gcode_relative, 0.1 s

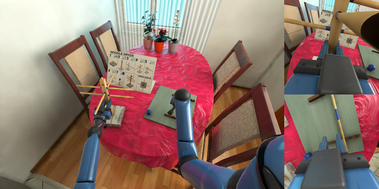R 592 -384 117, 38 -25 -89, -71 -70 -10, 28. L 708 52 169, 93 -36 2, -36 -93 0, 23. Base. Head -14 45. Camera 110 -20 782, 69 -18 -70, -25 -97 0

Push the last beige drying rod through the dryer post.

T1 G91 G1 X-2.6 Y-11.6 Z-14.0 A-0.2 B2.1 C2.0 S28.4
T2 G91 G1 X0.0 Y0.0 Z0.0 A0.0 B0.0 C0.0 S0.0
